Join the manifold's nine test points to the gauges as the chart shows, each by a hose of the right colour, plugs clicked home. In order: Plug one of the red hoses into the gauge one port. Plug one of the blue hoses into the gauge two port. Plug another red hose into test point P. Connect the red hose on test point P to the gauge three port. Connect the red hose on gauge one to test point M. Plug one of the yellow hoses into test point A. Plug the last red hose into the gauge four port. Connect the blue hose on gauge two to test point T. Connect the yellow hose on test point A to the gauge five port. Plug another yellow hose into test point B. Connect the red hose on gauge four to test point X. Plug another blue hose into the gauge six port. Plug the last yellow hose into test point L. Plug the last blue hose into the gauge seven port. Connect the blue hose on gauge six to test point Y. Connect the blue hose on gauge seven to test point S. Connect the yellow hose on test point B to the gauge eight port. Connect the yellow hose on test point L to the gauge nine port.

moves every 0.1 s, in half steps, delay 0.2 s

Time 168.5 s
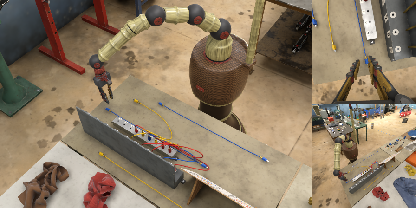C550 R407920618507600493432500427028e490799651

R492540504506492510500
R500516502
hold
hold
hold
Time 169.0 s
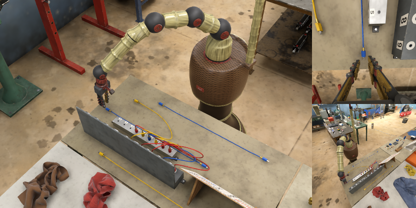C550 R400933620492600505442500419028e489805647

hold
R516512490502502500500
R530526481
R535536477
R524534481
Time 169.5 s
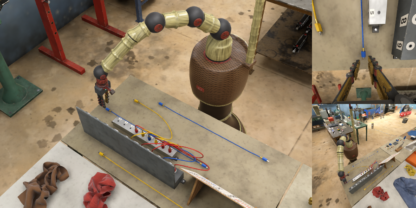C550 R402934619492599506441500419028e489805646

R514530492
R506524500
R504518500
R504512500
hold
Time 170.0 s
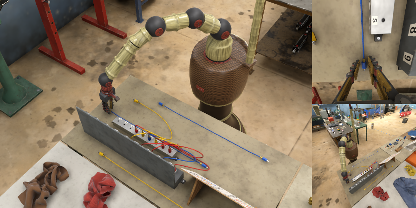C550 R407943616492599507441501419028e489809643

R504502500
hold
hold
R504502502502500500472
hold
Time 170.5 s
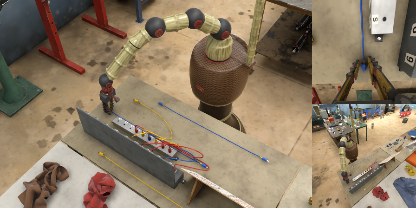C550 R407945616492599506441500419028e489811643

hold
hold
hold
hold
hold
hold
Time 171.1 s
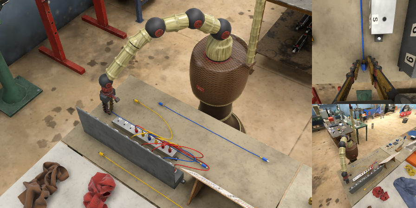C550 R407945616492599506441500419028e489811643

hold
hold
hold
hold
R506498502
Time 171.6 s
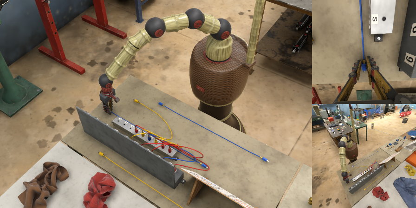C550 R406945615491599506441500419017e489811643

R506476504
R502450506
R494418512502498502500
R491404522502498504500
R485398532504498506500
